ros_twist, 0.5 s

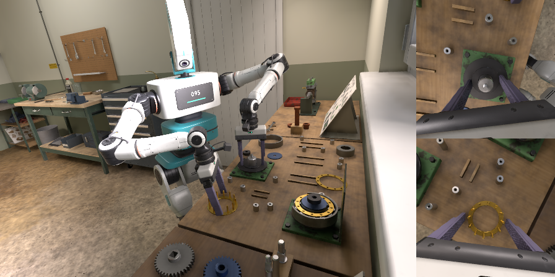R 508 -160 824, 14 15 -98, 72 -69 0, 118. L 397 99 842, 0 0 -100, -71 -71 0, 81. Base. Camera 1135 -564 1363, -80 48 -36, 56 82 -12

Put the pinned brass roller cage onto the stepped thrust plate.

right_twist: {linear: {x: -0.001, y: 0.001, z: 0.001}, angular: {x: 0.00, y: 0.00, z: 0.00}}
right_gripper: {position: 0.092}
left_twist: {linear: {x: 0.000, y: 0.000, z: 0.000}, angular: {x: 0.00, y: 0.00, z: 0.00}}
left_gripper: {position: 0.092}
cmd_vel: {linear: {x: 0.000, y: 0.000}, angular: {z: 0.000}}
